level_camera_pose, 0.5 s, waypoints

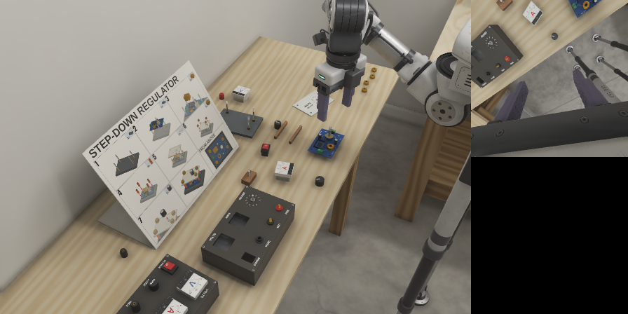R 201 632 803, 0 100 -1, 78 1 63, 71. Base. Camera 930, -3 70 72, 100 4 0
R550658451500600499578501563071 B500500500

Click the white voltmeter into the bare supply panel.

R530675494499600500598501520068
